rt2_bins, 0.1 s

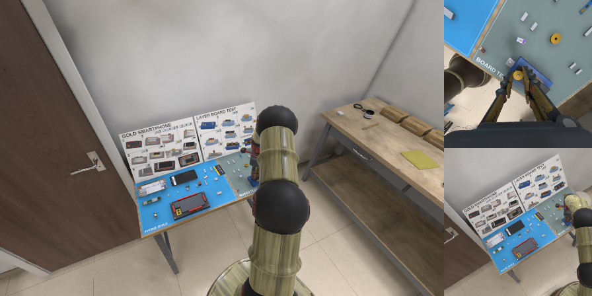R 468 -481 67, 0 0 -100, 40 -91 0, 22. Camera 39 132 992, 54 -47 -70, -65 -76 0

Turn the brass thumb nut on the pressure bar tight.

0 128 128 128 128 128 112 229
